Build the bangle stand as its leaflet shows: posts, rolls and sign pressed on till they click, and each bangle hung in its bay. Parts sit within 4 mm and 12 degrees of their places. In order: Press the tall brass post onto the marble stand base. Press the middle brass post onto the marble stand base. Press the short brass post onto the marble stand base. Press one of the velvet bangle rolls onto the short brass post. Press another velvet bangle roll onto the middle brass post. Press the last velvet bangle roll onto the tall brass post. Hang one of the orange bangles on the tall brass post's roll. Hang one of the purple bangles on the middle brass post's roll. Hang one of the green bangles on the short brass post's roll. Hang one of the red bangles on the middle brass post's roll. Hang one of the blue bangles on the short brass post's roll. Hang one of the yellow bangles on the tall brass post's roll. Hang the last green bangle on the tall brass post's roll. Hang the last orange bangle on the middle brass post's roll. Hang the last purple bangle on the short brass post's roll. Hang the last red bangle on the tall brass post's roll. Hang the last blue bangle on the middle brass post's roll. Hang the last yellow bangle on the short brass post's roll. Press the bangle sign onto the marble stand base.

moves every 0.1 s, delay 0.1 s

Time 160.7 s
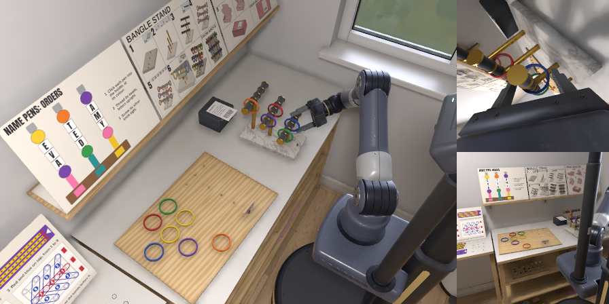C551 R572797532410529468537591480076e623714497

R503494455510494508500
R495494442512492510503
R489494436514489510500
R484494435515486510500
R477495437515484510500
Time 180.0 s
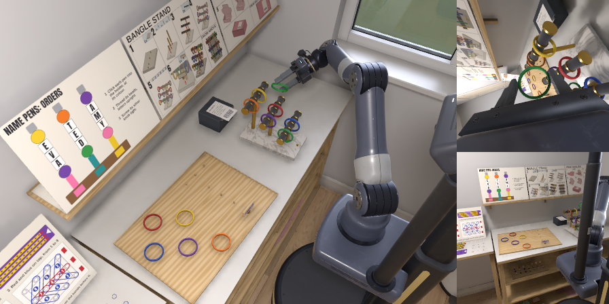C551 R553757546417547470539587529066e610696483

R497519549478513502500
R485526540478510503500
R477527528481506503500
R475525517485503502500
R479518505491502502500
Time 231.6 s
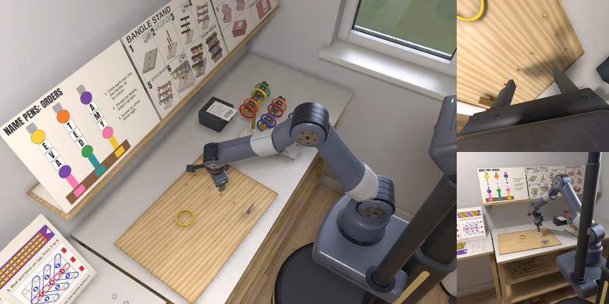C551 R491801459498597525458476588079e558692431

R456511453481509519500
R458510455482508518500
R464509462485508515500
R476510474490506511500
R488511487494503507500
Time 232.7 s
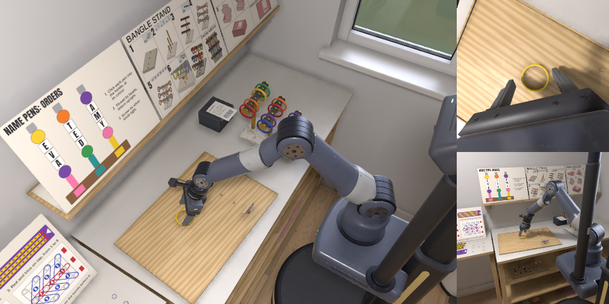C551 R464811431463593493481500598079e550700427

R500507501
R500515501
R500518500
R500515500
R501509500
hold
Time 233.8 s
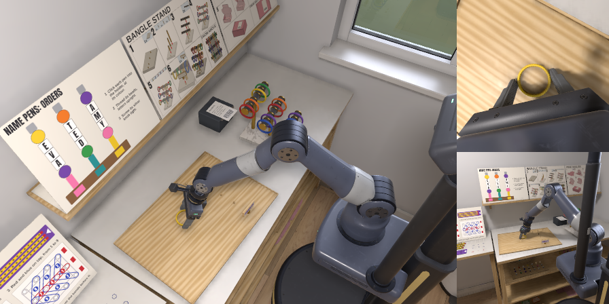C551 R464818431463593493481500598068e546705428

hold
hold
R501500500
R501500500500500500490
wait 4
R502491501
R505482503502499498500
R515479511506497495500
R528482519509496490500
R541484529514494485500
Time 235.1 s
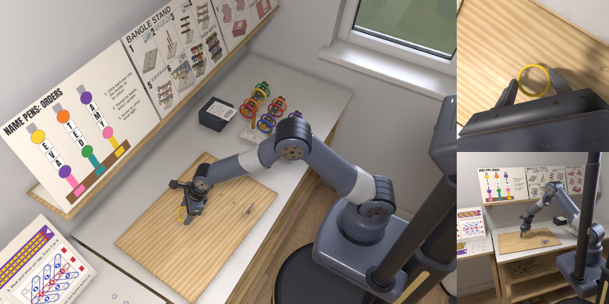C551 R467813433467594496479497598067e549701427

R549485536518493482500
R553485540519492480500
R555485541520492479500
R555486541520492479500
R556487541520492479500
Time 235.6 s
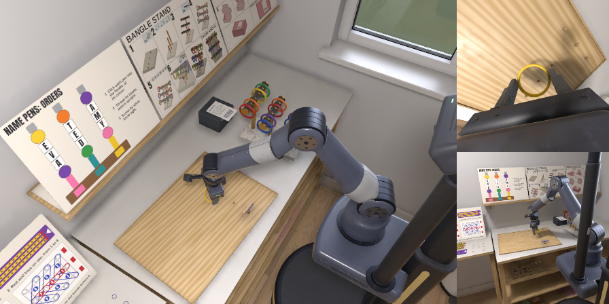C551 R492805451497597523462477590067e558692428

R555489541520492479500
R555490541520492479500
R555491541520492479500
R555493541521492479500
R555494541521492479500
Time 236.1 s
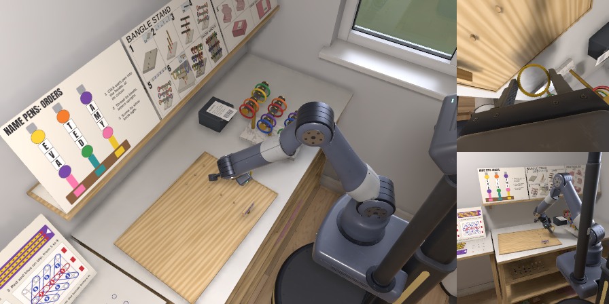C551 R521799474524578557438467571067e562689429

R552494540520492480500
R548495537518492481500
R542497532516493483500
R531498525511495488500
R519499517506498494500
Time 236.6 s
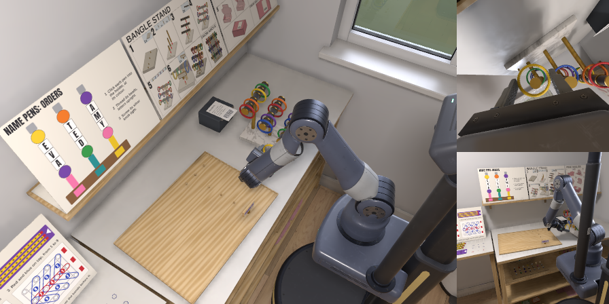C551 R547797494536542583418472549067e558693436

R510499509
hold
hold
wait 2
R501500501
hold
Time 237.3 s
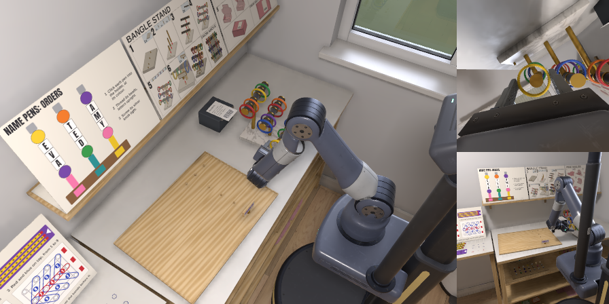C551 R552796499536536586415474547067e558695439

hold
hold
R504499507
R508500514
R511501520
R512502521
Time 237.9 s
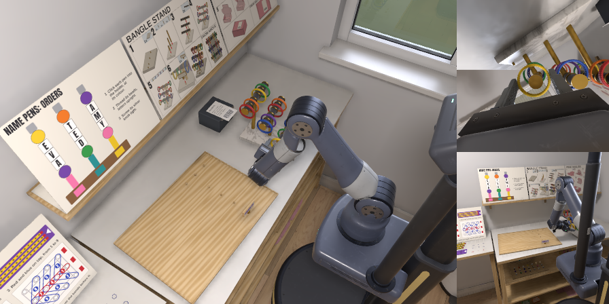C551 R553796502536536586415474547067e559695442

R509504516
R504506507500499500510
R501505502500499500509
R501502500500500500500
hold
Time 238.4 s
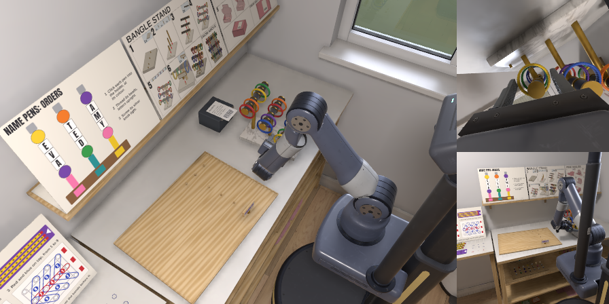C551 R557799508535536586415474546075e559697447

hold
hold
hold
hold
hold
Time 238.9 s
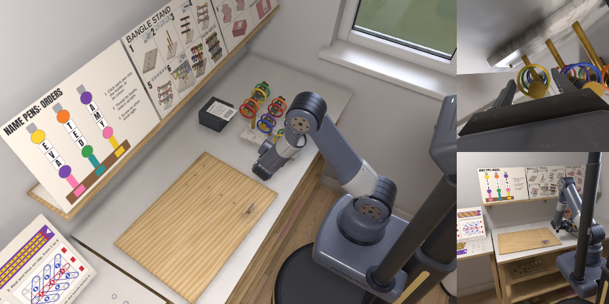C551 R557799508536536586415474546076e559697447

R498496492
R494494482500501501500
R492494474498505505500
R491496469496509509503
R490500464494513513500
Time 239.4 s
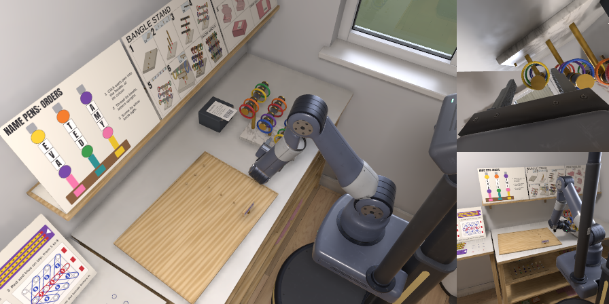C551 R554797500538540583419471551077e559695442

R490503460493516517500
R491504459492518519500
R490504458491520521503
R490503459491520521500
R490502460492520521500
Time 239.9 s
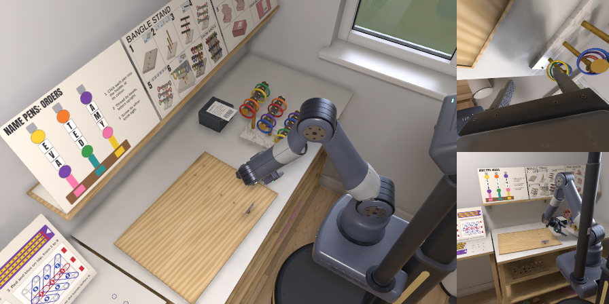C551 R548799478544564563452458577082e563688432

R491502463492520522500
R491501466492520522500
R488502469492520522500
R485503470491520522500
R482503472491520521500
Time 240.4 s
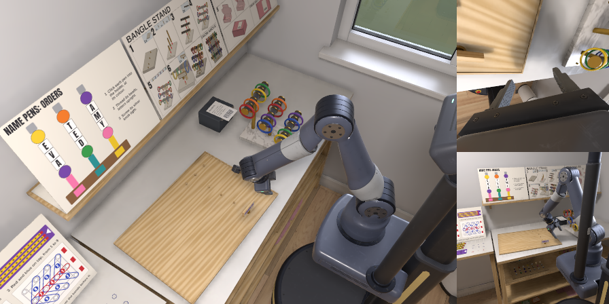C551 R542800459532587538501460592082e572681427

R479503473490520521500
R477504473489520520500
R476505474489519520500
R476505477490518519500
R479505481491515516500
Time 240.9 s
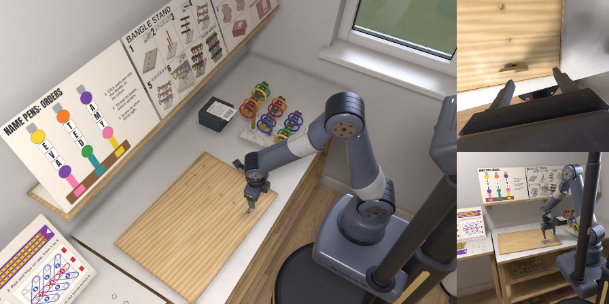C551 R529802444506599514545485588082e578678426

R486508487493511511500
R492510492496506506500
R497507497498503503500
R500503500
hold
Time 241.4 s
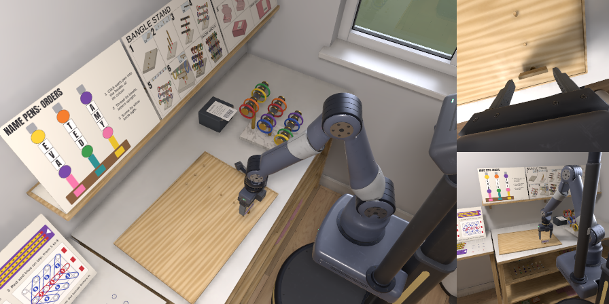C551 R523806438493600505559500581082e577679426

hold
hold
R500508501
R499517501
R499520501
R500517501
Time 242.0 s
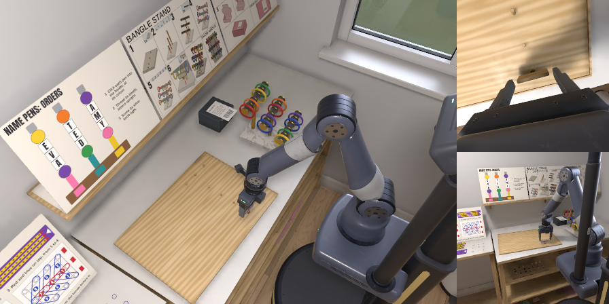C551 R523811439493600505559500581082e573681427

R500510501
hold
hold
R501499500500499500460
R501499500500499500460
R501499500500500500460
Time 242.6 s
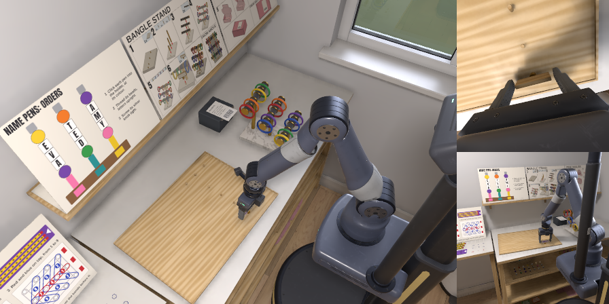C551 R523815439493600505558500581082e569683428

hold
hold
hold
R501500501500500501460
R501500501500500501460
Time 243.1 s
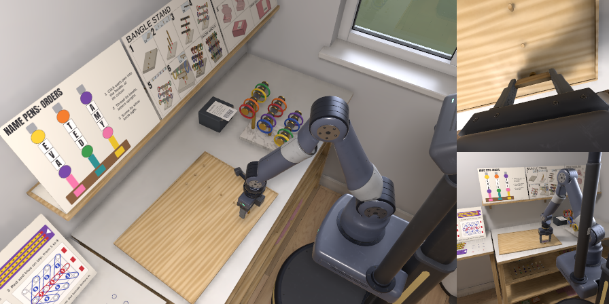C551 R523815439493600505558500581068e570683428

R501500500500500500490
R501500500500500500490
R501500500500500500490
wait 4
R501491500
R501481501
R504473506
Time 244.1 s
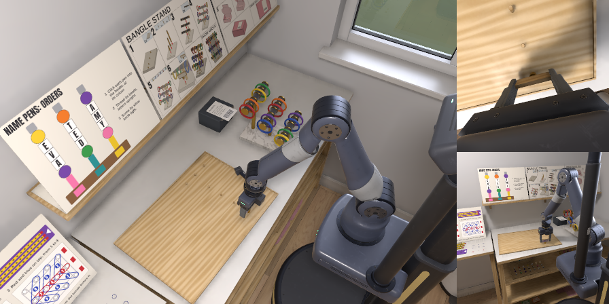C551 R523812439493600505558500581067e571682428

R510472512500501499500
R519479523
R527488534500502498500
R533494542500502497500
R537495546500502497500
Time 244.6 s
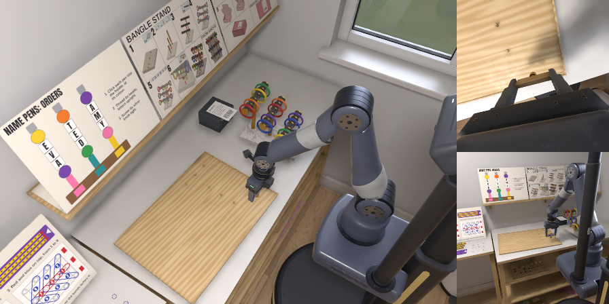C551 R532802451495600505560499580067e583676430

R541495547500501496500
R543497546501500496500
R545500544502499495500
R546502543502497495500
R542504546502495496500
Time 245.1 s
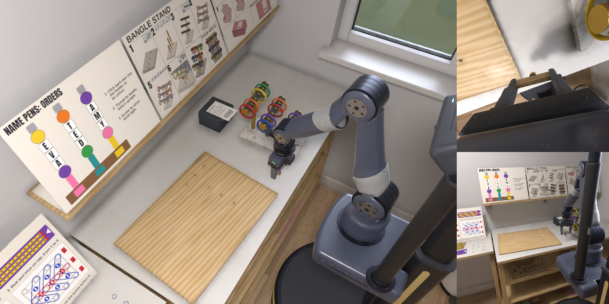C551 R555801475502600505560495580067e593674438

R536505549502495499500
R529505554501495502500
R523504556500494504500
R517503554500494505500
R512503548500495505500
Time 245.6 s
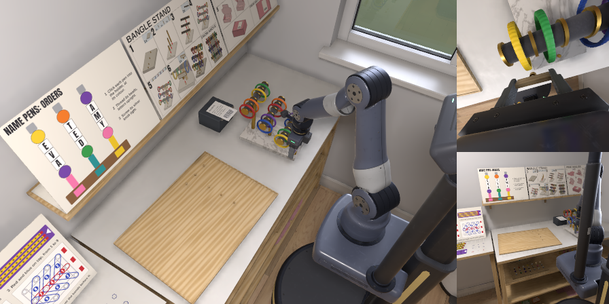C551 R571803502498600505551497586067e598677452

R508505534500497504500
R506506520500499503500
R503504509
R501502503
R500501500
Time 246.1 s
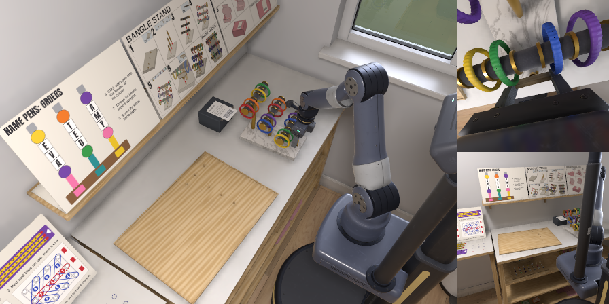C551 R574805516492600504548500588067e600682462

hold
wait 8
R504504502500499500500
R507508504
R504508504
R500506503
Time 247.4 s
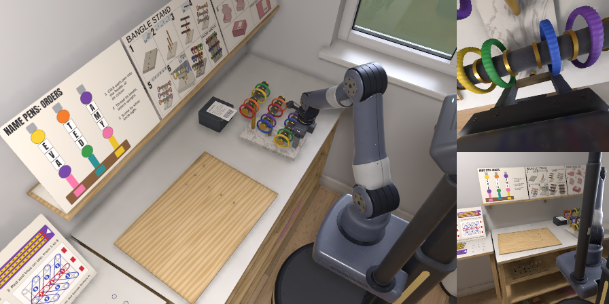C551 R576807516492600504548500588067e600683464

R500506501
R500505500
hold
hold
hold
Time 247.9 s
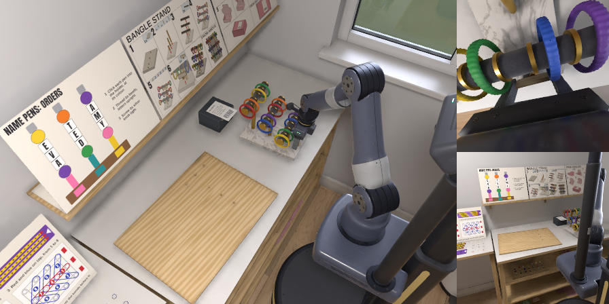C551 R576810517493600504548500588067e600685467

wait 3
R500503500
R500507500
R500509499
R500510499
R500511499
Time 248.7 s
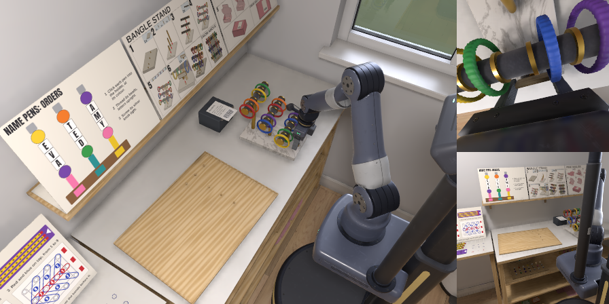C551 R576811517492600504548500588067e600685467

R500509500
R500503499
R499498499
R499497499
hold
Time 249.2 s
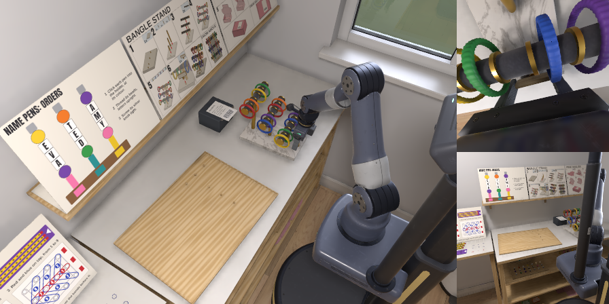C551 R576811517492600504548500588067e600685467

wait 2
R500497500500500500512
hold
R500498499
hold
R501495499
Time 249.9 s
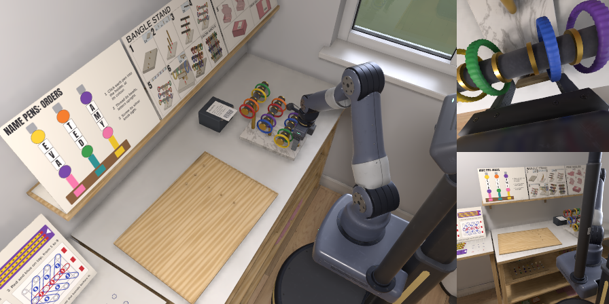C551 R575811517492600504548500588079e600685467

R501487499
R503479498500500500510
R505473497
R511468494500500500529
R518464490
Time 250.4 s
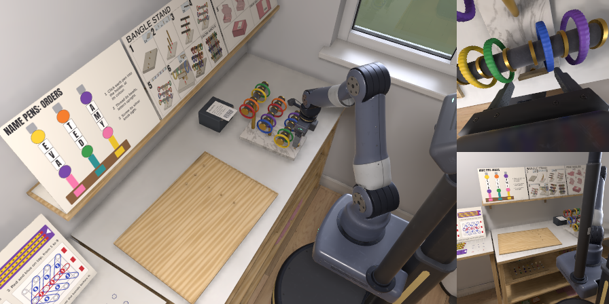C551 R577802517492600504548500588089e602681461

R522461487
R523461487
R520468489
R514477492
R507487496
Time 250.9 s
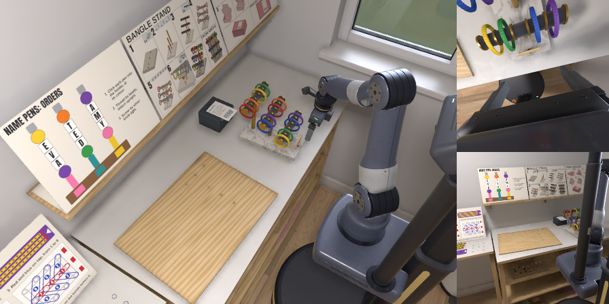C551 R587783511492600505548500588110e611672444

R503495499
R501499500
hold
hold
hold
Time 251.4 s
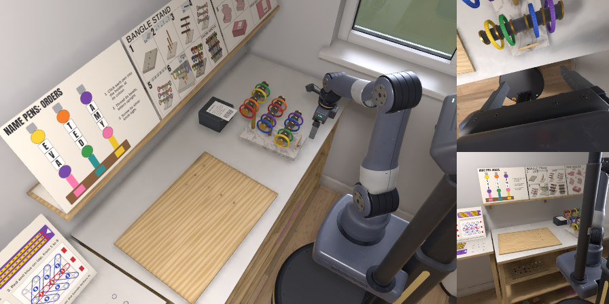C551 R589779510492600504548500588110e613671441

hold
hold
hold
hold
hold
